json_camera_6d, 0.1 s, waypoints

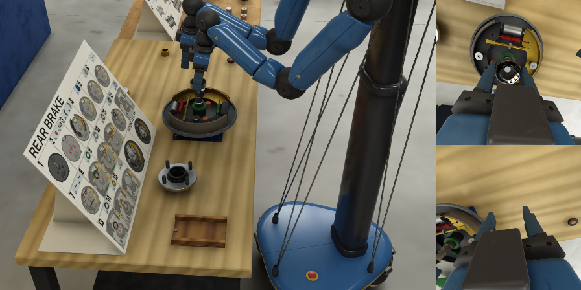R -115 -313 2047, -13 75 64, 17 -62 76, 60. L -67 -211 1838, -17 76 63, 7 -63 77, 53. Base. Camera 2038, -1 -78 -63
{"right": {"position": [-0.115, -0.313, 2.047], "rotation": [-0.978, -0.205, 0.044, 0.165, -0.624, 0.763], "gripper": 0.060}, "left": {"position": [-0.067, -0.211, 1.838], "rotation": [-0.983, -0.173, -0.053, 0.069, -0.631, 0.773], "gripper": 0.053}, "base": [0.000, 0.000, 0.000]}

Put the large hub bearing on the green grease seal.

{"right": {"position": [-0.115, -0.314, 2.046], "rotation": [-0.977, -0.208, 0.035, 0.160, -0.621, 0.768], "gripper": 0.060}, "left": {"position": [-0.067, -0.196, 1.851], "rotation": [-0.983, -0.177, -0.040, 0.081, -0.627, 0.775], "gripper": 0.043}, "base": [0.000, 0.000, 0.000]}
